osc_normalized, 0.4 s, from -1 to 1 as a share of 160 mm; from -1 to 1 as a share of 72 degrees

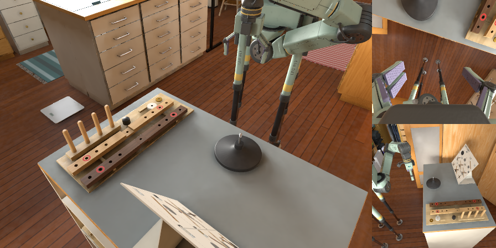R 495 -41 253, 0 0 -100, 0 -100 0, 120. Base. Camera 1324 109 685, -67 -31 -67, -40 92 -2

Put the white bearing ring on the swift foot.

[0.000, 0.000, 0.000, 0.000, 0.000, 0.000, -1.00, 0.265, -0.478, 0.037]
